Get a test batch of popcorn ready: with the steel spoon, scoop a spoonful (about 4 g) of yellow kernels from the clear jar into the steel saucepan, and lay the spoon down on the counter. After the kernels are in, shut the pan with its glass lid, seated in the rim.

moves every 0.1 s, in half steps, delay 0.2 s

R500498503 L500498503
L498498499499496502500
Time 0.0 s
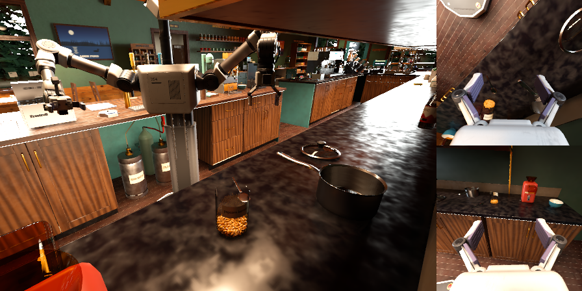C523 R353541450573507432432491427096e284486541 L546544465500600500600500495096e560467540

L496498492499492504500
L490498480501480508500
L485498467504468515500
L478500452505456521500
L475500439504448525500
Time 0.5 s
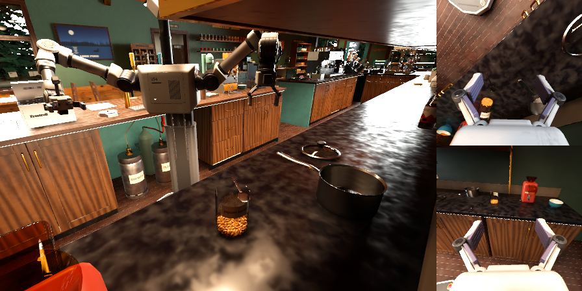C523 R353540450573507432432491427096e284486540 L545544462496600501600504504096e558466537

L473502435503442527500
R499498504 L473502435503442527500
L473504435503442527500
L473506435504440528500
L473508433503440530500
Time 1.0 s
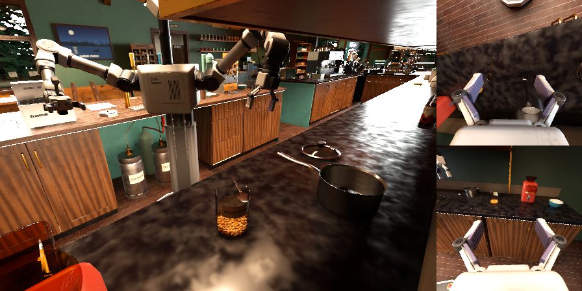C523 R353541450573507432432491427096e284486541 L538545447475597499585522548096e551465524

L473510433503440530500
L473512433501440528500
L474512434503440527500
L474514434503440527500
L474516434501440528500
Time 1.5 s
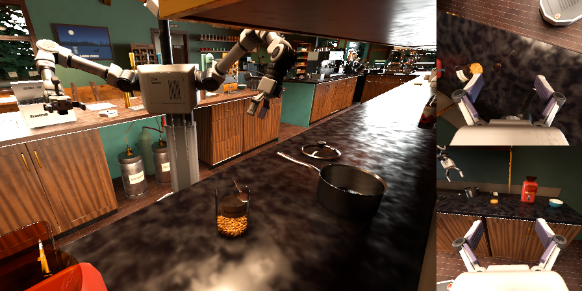C523 R353541450573507432432491427096e284486541 L532548430458589486544534583096e546469511

L474518434501440528500
L476520435501440528500
L475522432504440528500
L475524432503440527500
L475524432503440527500
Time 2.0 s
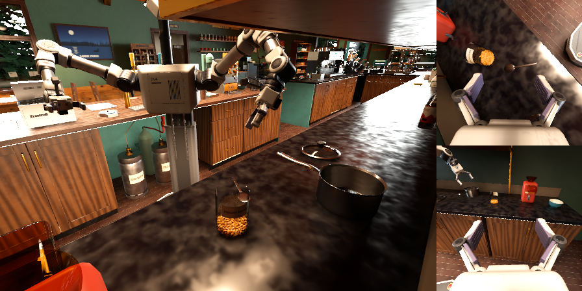C523 R353541450573507432432491427096e284486541 L525552412451580465490535593096e542474503

L476526435501440528500
L477528433501440528500
L479530435503440527500
L477532433503440527500
L477534436503440527500
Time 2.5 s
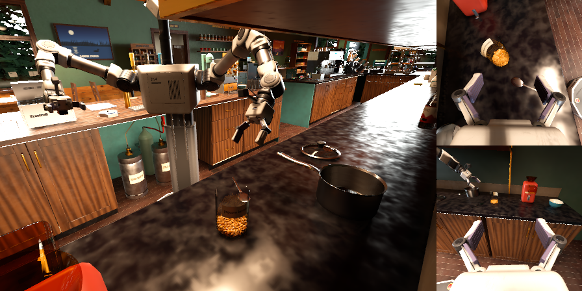C523 R353541450573507432432491427096e284487541 L519560395456571444440523576096e534479493

L478534439503444527500
L483532445502450524500
L486524458501460518500
L492514474502472511500
L497506488500484507500
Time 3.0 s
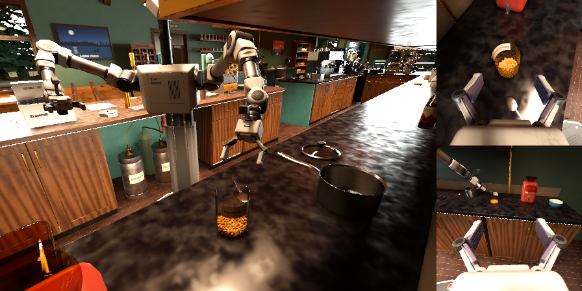C523 R352541450573507432432491427096e284487541 L514568379471565430409504542096e522486482

hold
hold
L500498503498500499500
hold
hold
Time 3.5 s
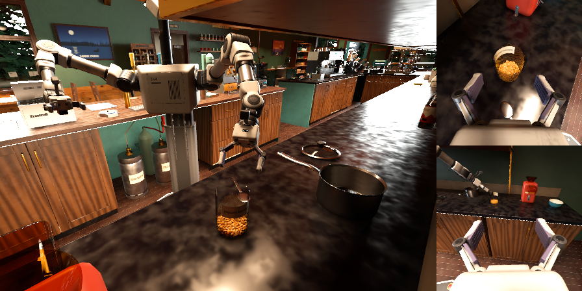C523 R352541450573507432432491427096e284487541 L513570377475564428405499532096e518488480

L496506495
L492514487
L487526473
L486534462
L486538458
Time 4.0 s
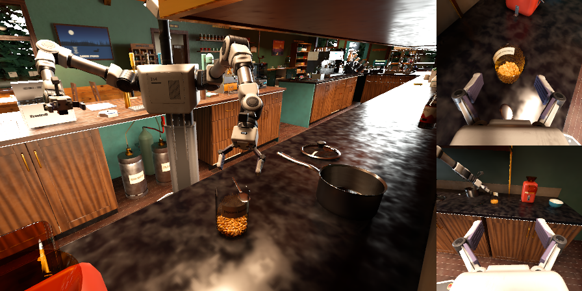C523 R352541450573507432432491427096e284487541 L512572374475564428405500533096e517490478

L487538461
L488536462
L487532463
L488526469
L493520480
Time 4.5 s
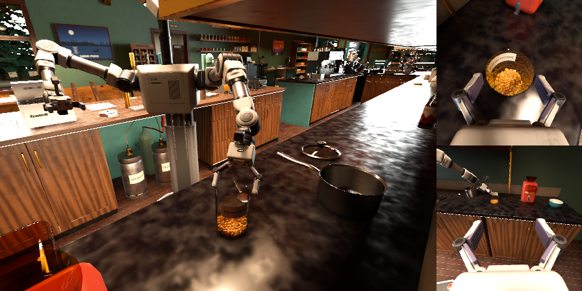C523 R352541450573507432432491427096e284487541 L508581364475565428405500533096e511505472

L497510490
hold
hold
L501498506500500500483
hold
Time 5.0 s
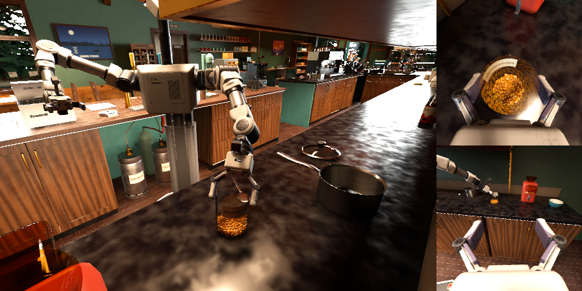C523 R352541450573507432432491427096e284487541 L506585359475565428405500533096e508515469

hold
hold
hold
hold
R498504493502502501500 L502490504
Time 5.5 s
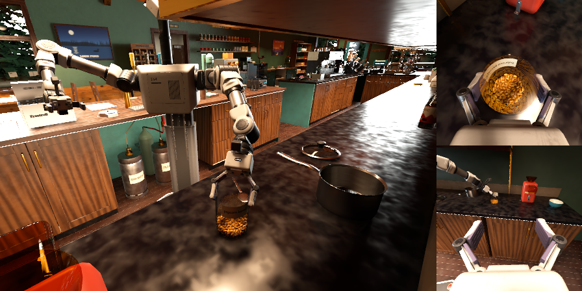C523 R352541450573507432432491427096e284487541 L506585359475565428405500533089e508515469

R494510478503504502500 L499476504
R490520456508506503500 L491454506499502502500
R489528437511506506500 L477438508498504503500
R497534423511506506500 L452430512498508506500
R510538416508506506500 L425428514498514506500
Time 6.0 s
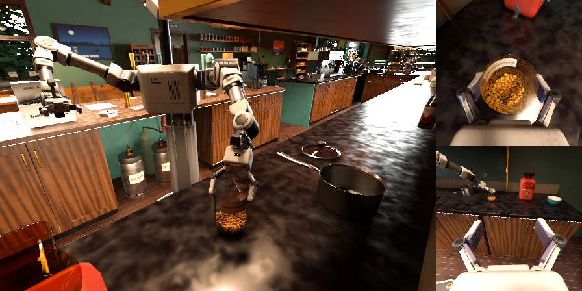C523 R351544444571511430431493428096e288483535 L505579359474564428406500533089e508512470

R529542410506504505500 L408430517498518509500
R549546407504502505500 L403434520498520509500
R570546415500498503500 L402438525498520509500
R586546427498496499500 L399442532498520506500
R596544441496492495500 L399454540498522506500
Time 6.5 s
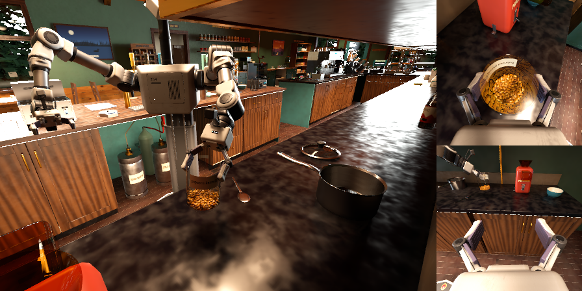C523 R357554421569518430430495429096e312478507 L486563362462561431410495544089e502498472

R600542455496490495500 L397468546499524504500
R608542465495490494500 L393488551500526500500
R613542474496488492500 L395506554502528497500
R616542484496488489500 L400524558502530494500
R615540493497486488500 L405532562502532494500
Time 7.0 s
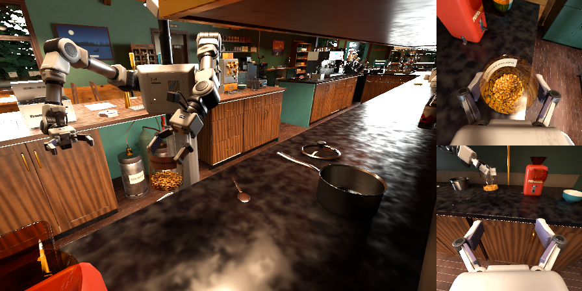C523 R381565408576514436436495423096e340488485 L461556372449560438420494560089e491486476

R606536501497488488500 L405532564500536493500
R591528505497490488500 L407524566499538494500
R564518507497492490500 L414510563496538495500
R540510507 L426500557498534496500
R518504506 L445494544498528496500
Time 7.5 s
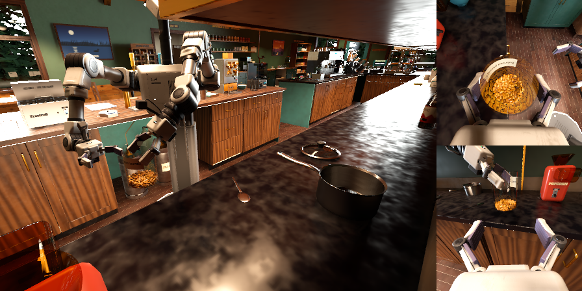C523 R407575406583505445444500417096e362502476 L437563386437563455440498580089e479485477

L465496531498518499500
L484496515500510500500
hold
hold
L502498504
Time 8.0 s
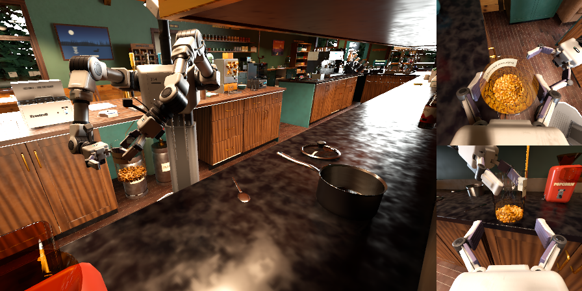C523 R410576406584504446446500416096e366505475 L427562393432565465454500589089e472484479

R500498503
hold
hold
R500496503 L500496507
hold
hold
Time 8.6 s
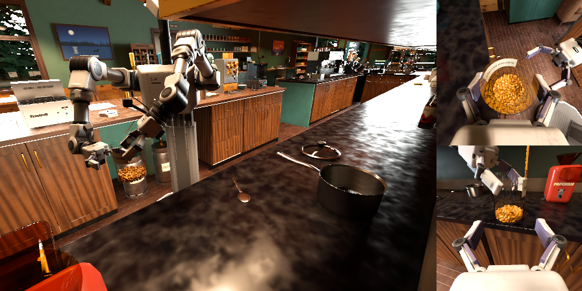C523 R410576406584504446445500416096e366505475 L427563393432564465454500589089e472484479

hold
hold
R511498498
R523500489500498500500
R541500478 L502496504
R553502472
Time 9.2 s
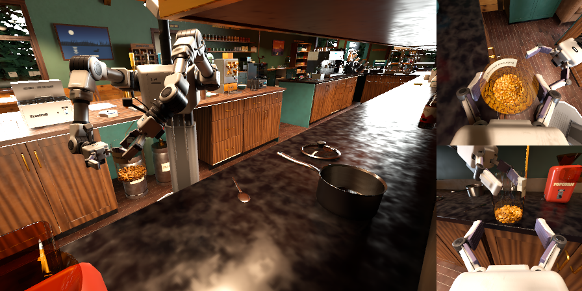C523 R411576406584504446445500416096e366505475 L427562394432565465454500589089e472483479

R557500470
R556500472
R551498471
R547500473
R541500478
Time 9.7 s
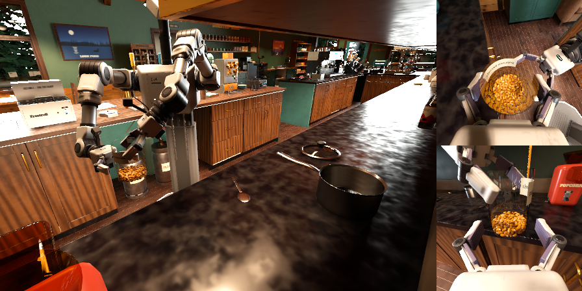C523 R423576399585504447447500415096e375510475 L427562393432565465454500589089e472483479

R531498485
R518498493
hold
hold
R498498503498500499482
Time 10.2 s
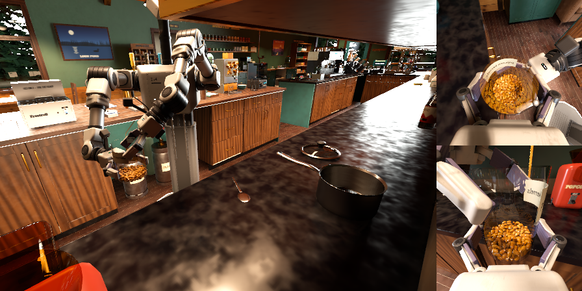C523 R432577393584504447447500416096e380515475 L427562394432564465454500589089e472483479

hold
hold
hold
hold
hold
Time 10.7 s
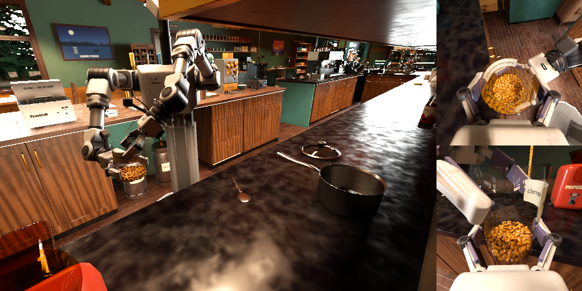C523 R432577393584503446446500416089e380515475 L427562393432564465454500589089e472483479

L499498504500500500510
hold
hold
hold
L501496506
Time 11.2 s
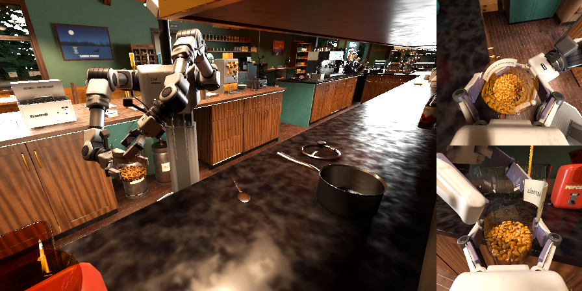C523 R432577393584503446446500416088e380515475 L427562393432564465454500589096e472483479

L508490509
L519480514
L538462523
L553448532
L569434541
L578432545500502497500
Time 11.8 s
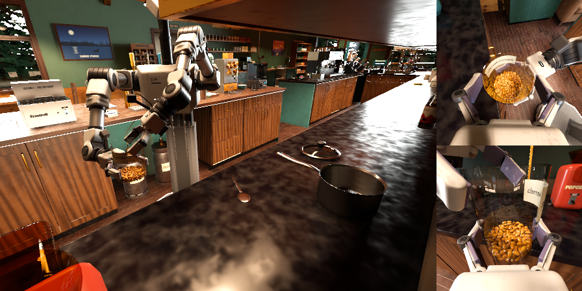C523 R431577393584503446446500416088e380515475 L431559395432564465454500589096e475479481

L582452548496510489500
L583478549491518478500
R499496502499500504500 L583504549488524469500
R497496498497500508500 L583516549487530463486
R495492496492500514500 L582522551485534459500
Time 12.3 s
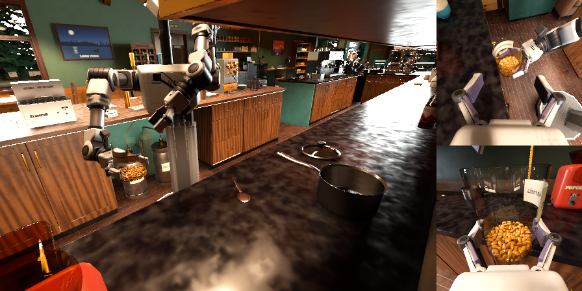C523 R432577393584503446446500416088e380515475 L450547406434567466459506591096e488465490

R495488494489500522500 L582524553484536458460
R493486492487500525500 L580522557482540460460
R494486491487500528500 L578522560482546460467
R494486491485502527500 L571520555482548460500
R494484491485502527500 L565518550482550460500
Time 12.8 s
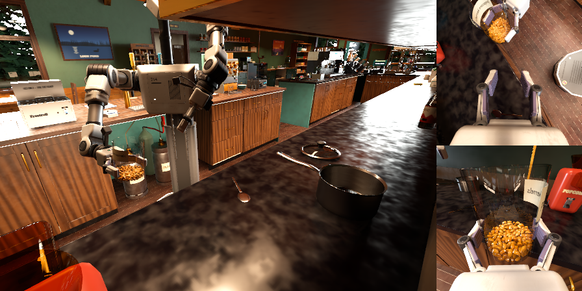C523 R431575391584511446448487416088e380512475 L470552417449581472491528596046e501459496

R492486491485500527500 L559516548484550461500
R492486491487500528500 L554514545483552463500
R492488491487500528500 L549512541484552464500
R494486491485500527500 L543510536485552467500
R494486491485500527500 L539508534485552467500
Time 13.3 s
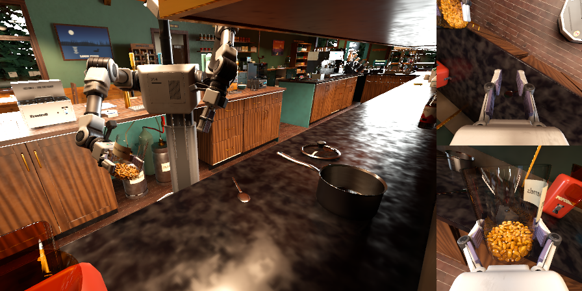C523 R430573388580523444453465419088e381506476 L487556429464590476540537584030e511455503

R493486490485500527500 L536506532485554467500
R492486491487500528500 L533506527487554468500
R492488491487500528500 L528504523487554471500
R492486491485502527500 L526504519487554471500
R492486491487502525500 L524502518488554469500
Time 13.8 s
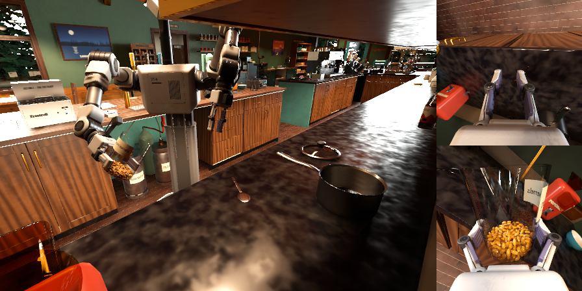C523 R428570385573534441464446424088e383501478 L497559437478595477580531552030e516453508

R493486492487500525500 L523502517488554469500
R492484491485500527500 L519500514490554470500
R492486491485500527500 L516500512491554471500
R493486490485500527500 L516500509493556470500
R493486490485500527500 L514500508493556470500
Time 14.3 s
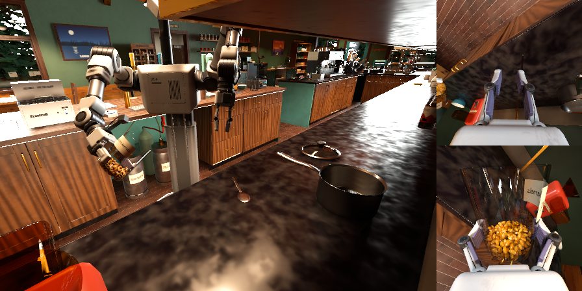C523 R427567381564543436478430432088e385496480 L503560441490596474599512506030e518452511

R492484491485502527500 L512500507494556468500
R492486494487502525500 L512500504494556468500
R494488495488500523500 L510502503495556466500
R494490495491500518500 L510502500498554466500
R495492496493500512500 L510502497499554464500
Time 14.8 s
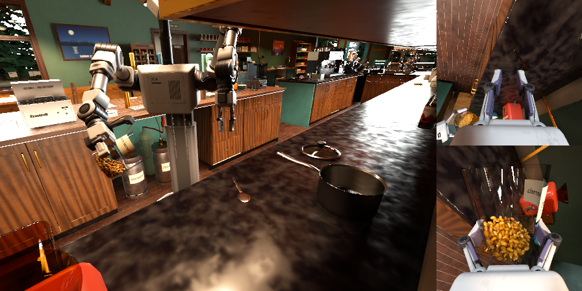C523 R425565378553548430495420441088e388494482 L507560441501595470590486459030e517451512

L510504497502554464500
L508506496502554464500
L509506494504552464500
L509506492506550462500
R498496506499500502500 L511508488507548460500
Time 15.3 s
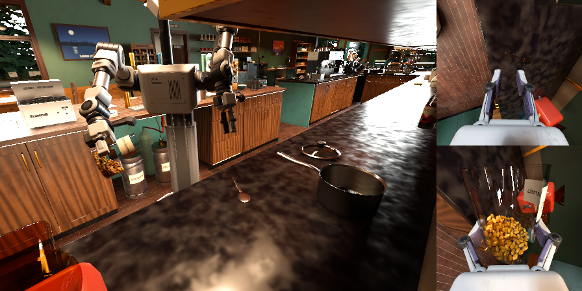C523 R425564377549550428503417445088e389493482 L510562440514593466554464424030e512450509

L509510487507548460500
R496498505500500500500 L511512486508548459500
L509514484508546459500
L509516482508546456500
L508518479508544456500
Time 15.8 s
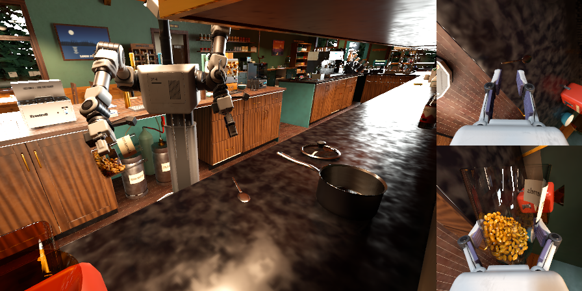C523 R425563377548550428503417445088e390493482 L512564437529588462504460409030e504453504

L507522478508544456500
L505526474508542456500
L503534472506542455500
L500538473503542455500
L496550472501546458500
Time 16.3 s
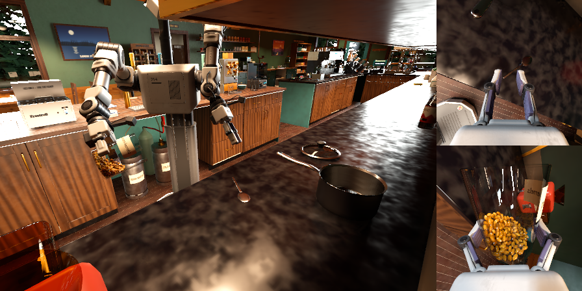C523 R425564377548550428503417445088e389493482 L515570430544577455456474414030e495459495

L492558474498546462500
L487570481494546468500
L484572488493542475500
L484562495493534485500
L487540501493522492500
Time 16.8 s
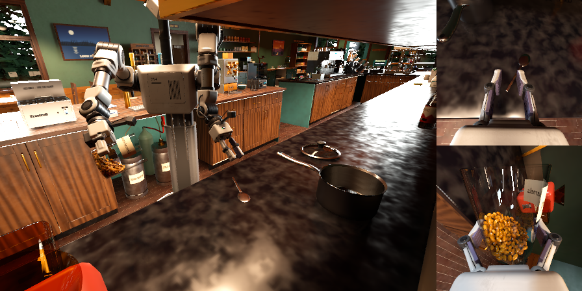C523 R425564377548550428503417445088e389493482 L514583423548562437422496437030e490474482

L494518505494512498500
L496506505
R498496506
L499498502
hold
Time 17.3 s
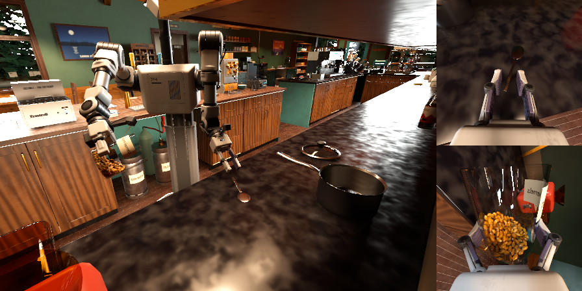C523 R425564377548550428503417445088e389493482 L511593422540556427412500452030e492485476

hold
hold
R497498508 L499496502
hold
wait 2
L500504497
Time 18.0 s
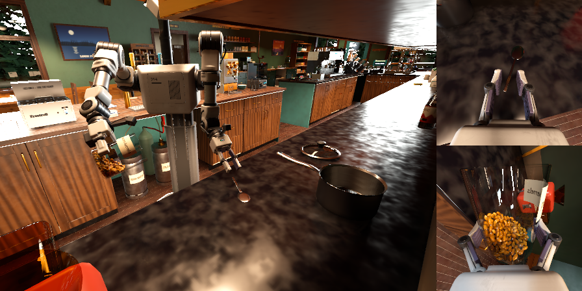C523 R425564377548550428503417445088e389492482 L512593422540556427412500452030e492485476

L503512492
L506524485
L508532479501498498500
L507532480
L502526487500500500500
L501520496
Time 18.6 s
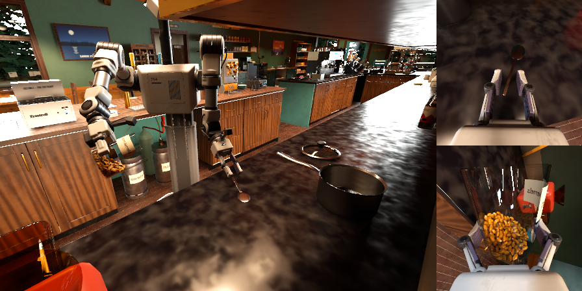C523 R425564377548550428503417445088e389492482 L513597419540556428413500452030e493490474

L499518502
L499512502
L498508503
L498506503
hold
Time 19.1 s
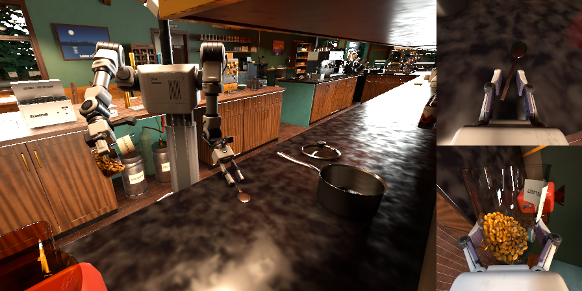C523 R425563377548550428503417445088e390492482 L514603417540556428413500451030e494495472

hold
L498504503
L498500503502500501490
L498500503502500501490
L499500502502500501490
L499500502502500501490
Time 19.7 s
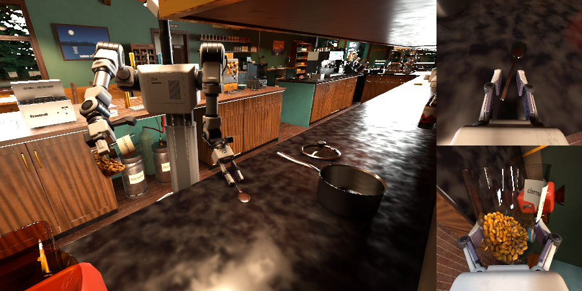C523 R425564377548550428503417445088e389493482 L514603417541555427413500451028e494495472

L499500502500500500490
L498500503500500500490
hold
hold
hold
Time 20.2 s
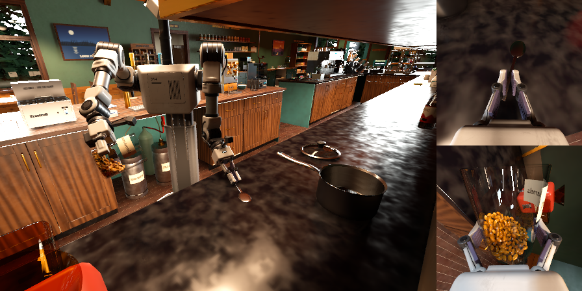C523 R425564377548550428503417445088e389493482 L513603416540556427413500451008e494495472

hold
L500488503
L500474503
L500452500498498499500
L500440497496494499500
L499440487488484499500
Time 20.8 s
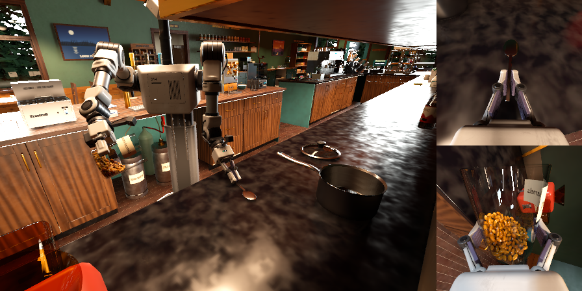C523 R425564377548550428503417445088e389492482 L514601416540556428413500451007e494493473

L502448477478474499500
L504454468470464500500
L503454465463458503500
L501450468459454505500
L498448476458454506500
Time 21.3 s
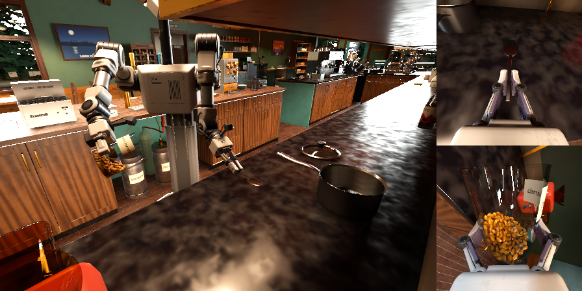C523 R425563377548550428503417445088e389492482 L515589412551547429421493439007e488487475

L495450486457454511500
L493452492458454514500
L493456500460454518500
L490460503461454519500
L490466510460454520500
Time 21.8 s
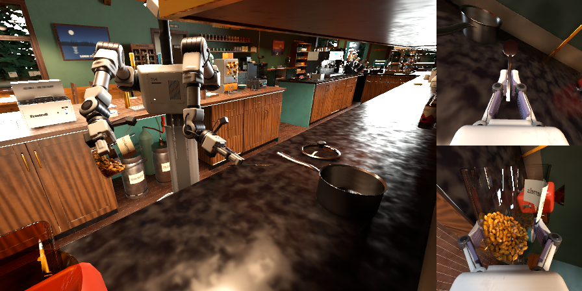C523 R425563377548550428503417445088e390492482 L515577406574530440451463421007e476490475

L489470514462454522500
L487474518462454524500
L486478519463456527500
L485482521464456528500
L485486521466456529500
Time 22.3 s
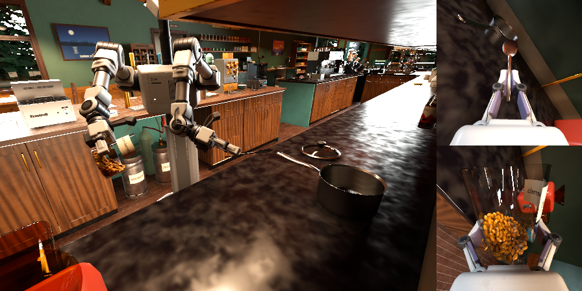C523 R425564377548550428503417445088e390492482 L512569408588529463492432427007e469490476

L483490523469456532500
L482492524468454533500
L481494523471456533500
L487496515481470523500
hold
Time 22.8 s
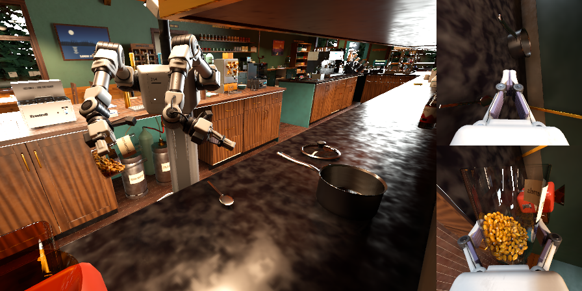C523 R425564377548550428503417445088e390492482 L508567413588545487535418455000e467488478

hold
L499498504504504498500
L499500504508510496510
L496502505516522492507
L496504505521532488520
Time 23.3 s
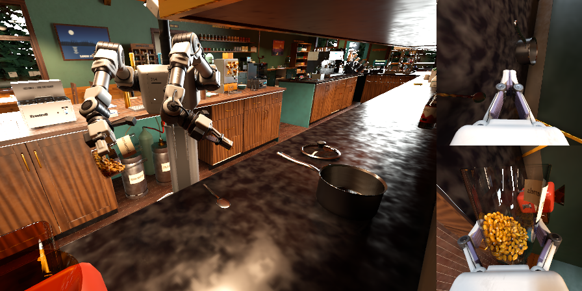C523 R425564377548550428503417445088e390492482 L507567414585553494548419467000e468486478

L494506505528540486500
L492508504532546484521
L488510503535548483500
L484512501535548483500
L482514501533546482500
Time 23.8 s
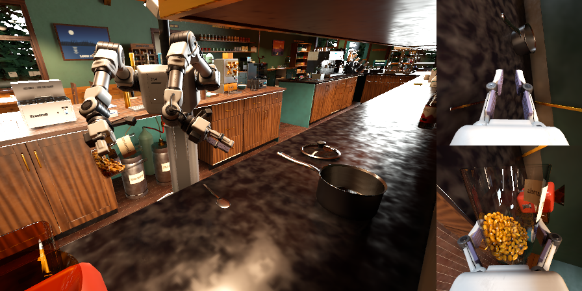C523 R425564377548550428503417445088e390492482 L506568414586547480527424440030e465485480

L480516500533546482500
L476518499533546482500
L473522500535548483500
L470526500536550482500
L468530499533548482500
